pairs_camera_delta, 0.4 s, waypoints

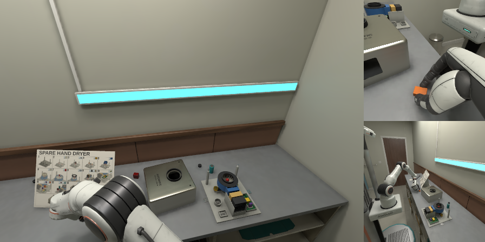R -253 469 728, 24 54 81, 87 25 -43, 5, tips 22 48 176, 22 85 178, 9 62 96, -14 57 86, -30 57 77. Base. Camera 776, 0 -88 -47

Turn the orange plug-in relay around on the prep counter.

position x=+0 y=-8 z=-4 rotation rx=+0.0 ry=+0.0 rz=+0.0 grip=-5 thumb thumb_x=+1 thumb_y=+13 thumb_z=-4 index index_x=+2 index_y=-12 index_z=-4 middle middle_x=+0 middle_y=+0 middle_z=-5 ring ring_x=-1 ring_y=+1 ring_z=-5 little little_x=+0 little_y=+2 little_z=-4 | base forward=+0 left=+0 turn_left=+0.0
